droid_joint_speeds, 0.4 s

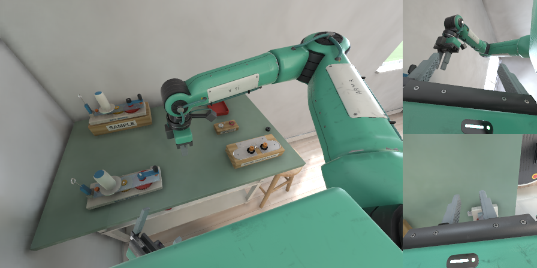R joints 102 28 -101 120 -84 80 1, 451 -56 120, 1 1 -100, -100 2 -1, 35. L joints -47 4 -18 127 145 -61 -136, 239 55 97, 48 -52 70, -80 -59 11, 110. Torso joints 578. Base. Head -17 48. Camera 128 -23 547, 64 -19 -74, -29 -96 0

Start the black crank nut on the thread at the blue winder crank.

[0.01, 0.62, -0.05, 0.13, -0.05, 0.06, -0.49, 0.68, 0.00, 0.00, 0.00, 0.00, 0.00, 0.00, 0.00, 0.00, -0.001, 0.000, 0.000, 0.000, 0.00, 0.00]
